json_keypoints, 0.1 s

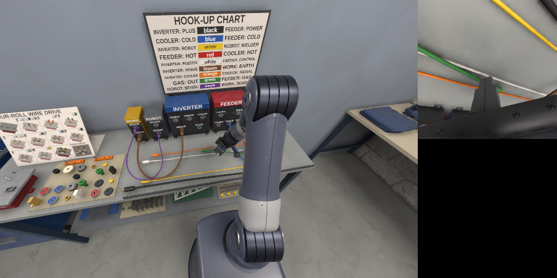R 504 27 58, 27 32 -91, -75 66 1, 0. Base. Head -8 48. Camera 19 142 718, 66 -9 -74, -14 -99 0
{"arm": {"points": [471.1, -10.8, 167.4, 511.1, 20.7, 58.4, 496.1, 33.9, 58.5]}, "base": [0.0, 0.0, 0.000], "head": [-0.140, 0.837]}

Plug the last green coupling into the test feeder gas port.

{"arm": {"points": [491.0, -4.0, 170.3, 530.6, 30.3, 61.2, 504.3, 47.0, 61.4]}, "base": [0.1, 0.0, 0.000]}
